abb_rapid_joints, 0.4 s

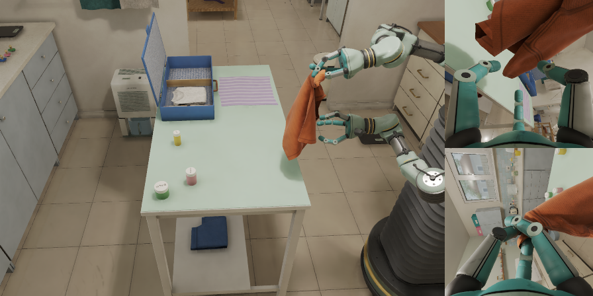R joints 103 16 -81 86 58 -92 -50, 732 -40 1290, 97 0 -26, -23 50 -84, 21, tips 0 11 140, 1 -19 140, 25 7 133. L joints 61 5 -81 96 7 -93 -65, 642 -98 1025, 98 -16 -10, 12 11 99, 70, tips 0 43 146, 37 -22 147, -37 -22 147. Torso joints 377. Base. Camera 1054 952 1855, -2 -75 -66, -100 4 -1
T_ROB_R: MoveAbsJ [102.6,16.0,-80.5,86.4,57.8,-92.0,-50.5], vmax, fine, tool0;
T_ROB_R: g_MoveTo 20.7;
T_ROB_R: Set_thumb [0.0,10.7,139.9];
T_ROB_R: Set_index [1.0,-18.8,140.4];
T_ROB_R: Set_middle [24.7,6.7,133.3];
T_ROB_L: MoveAbsJ [60.7,4.5,-80.9,95.5,6.9,-93.4,-64.5], vmax, fine, tool0;
T_ROB_L: g_MoveTo 70.1;
T_ROB_L: Set_thumb [0.0,43.4,146.3];
T_ROB_L: Set_index [37.2,-21.6,146.7];
T_ROB_L: Set_middle [-36.9,-21.6,146.6];
Set_torso [376.6];
Set_base [0.0,0.0,0.0];

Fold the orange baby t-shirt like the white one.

T_ROB_R: MoveAbsJ [102.5,16.0,-80.5,86.5,57.7,-92.1,-50.3], vmax, fine, tool0;
T_ROB_R: g_MoveTo 21.9;
T_ROB_R: Set_thumb [0.0,14.7,137.2];
T_ROB_R: Set_index [-19.0,-10.7,131.5];
T_ROB_R: Set_middle [17.9,-10.3,132.3];
T_ROB_L: MoveAbsJ [65.0,3.7,-84.7,89.8,8.4,-90.8,-68.7], vmax, fine, tool0;
T_ROB_L: g_MoveTo 70.4;
T_ROB_L: Set_thumb [0.0,43.5,146.2];
T_ROB_L: Set_index [37.0,-21.0,146.8];
T_ROB_L: Set_middle [-37.7,-21.7,146.1];
Set_torso [377.6];
Set_base [0.1,0.0,0.0];
